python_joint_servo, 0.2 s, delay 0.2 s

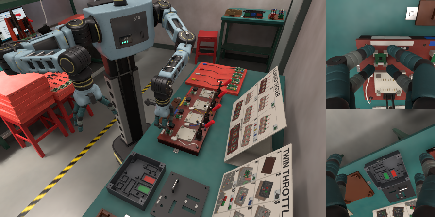R joints 80 79 -73 113 -89 97 123, 418 -360 258, 0 0 -100, 0 100 0, 112, tips 19 -66 131, 19 66 131, -19 66 131, -19 -66 131. L joints 71 -8 -90 56 71 -82 1, 473 -94 83, 2 1 -100, -42 91 1, 17, tips 19 17 131, 19 -17 131, -19 -17 131, -19 17 132. Torso joints 757. Base. Camera 981 -472 707, -62 46 -64, 62 78 -5
right.servo_j([1.390, 1.385, -1.266, 1.972, -1.552, 1.701, 2.154])
right.gripper.move(0.112)
right.move_thumb(0.019, -0.066, 0.131)
right.move_index(0.019, 0.066, 0.131)
right.move_middle(-0.019, 0.066, 0.131)
right.move_ring(-0.019, -0.066, 0.131)
left.servo_j([1.235, -0.148, -1.579, 0.986, 1.246, -1.428, 0.025])
left.gripper.move(0.017)
left.move_thumb(0.019, 0.017, 0.131)
left.move_index(0.019, -0.017, 0.131)
left.move_middle(-0.019, -0.017, 0.131)
left.move_ring(-0.019, 0.017, 0.132)
torso.move(0.757)
base.move(0.000, 0.000, 0.000)

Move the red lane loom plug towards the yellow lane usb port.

right.servo_j([1.390, 1.385, -1.266, 1.973, -1.552, 1.701, 2.155])
left.servo_j([1.222, 0.186, -1.546, 1.374, 1.268, -1.462, 0.055])
left.gripper.move(0.000)
left.move_thumb(0.019, 0.010, 0.130)
left.move_index(0.019, -0.008, 0.129)
left.move_middle(-0.019, -0.009, 0.129)
left.move_ring(-0.019, 0.008, 0.129)
